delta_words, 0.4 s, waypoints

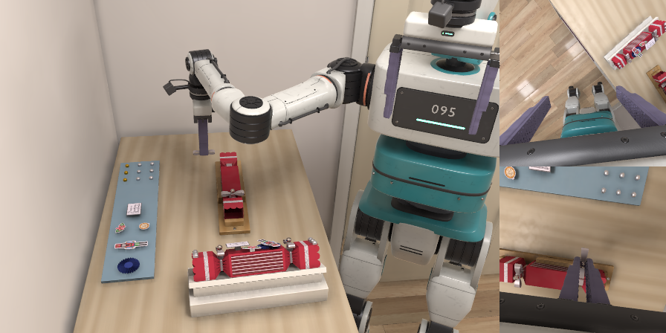R -132 738 1201, -2 100 0, -10 0 99, 11. L 304 397 748, 0 100 0, -91 0 42, 128. Base. Camera 856, 0 55 83, 100 0 0

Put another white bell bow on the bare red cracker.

R right 68 down 13 away 12 tipright 1 close 4 L right 0 tipaway 0
